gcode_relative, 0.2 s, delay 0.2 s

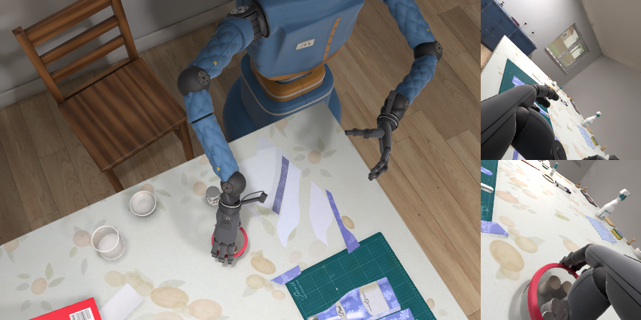R 661 -573 55, 2 -2 -100, 75 -66 2, 96, tips 17 -15 120, 29 107 123, 6 105 124, -17 98 121. L 632 -133 203, -4 -100 0, -100 4 0, 96, tips 17 25 116, 30 -119 116, 6 -120 117, -19 -120 113. Camera 1107 -733 1640, -39 17 -91, 45 90 -2

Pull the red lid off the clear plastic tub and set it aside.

T1 G91 G1 X0.4 Y1.1 Z10.8 A0.0 B0.0 C0.0 S89.6
